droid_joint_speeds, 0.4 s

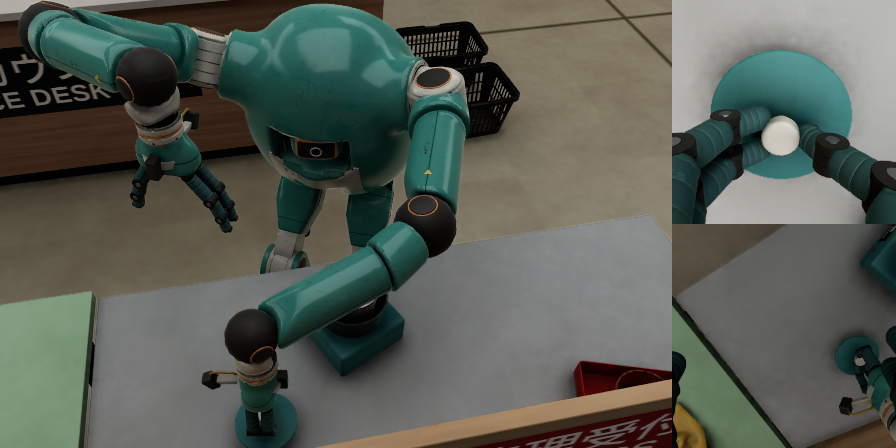R joints 154 59 -88 89 123 -99 -25, 493 -92 1030, 0 0 -100, 0 100 0, 126, tips 0 -75 146, 12 74 147, -12 74 147. L joints 121 37 -85 57 -83 83 -120, 654 73 758, 1 0 -100, -97 -24 -1, 15, tips 0 16 145, 12 -17 146, -12 -16 146. Torso joints 311. Base. Camera 1041 297 1696, -65 -18 -74, -26 96 0

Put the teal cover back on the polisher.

[0.01, 0.00, 0.00, -0.01, 0.00, -0.01, 0.00, 0.00, 0.000, 0.000, 0.000, 0.000, 0.000, 0.000, 0.000, 0.000, 0.000, 0.27, 0.43, 0.01, 0.70, 0.18, 0.17, 0.32, 1.00, 0.000, -0.002, -0.002, 0.000, 0.000, 0.000, 0.000, 0.000, 0.000, -0.003, 0.000, 0.000, 0.000]
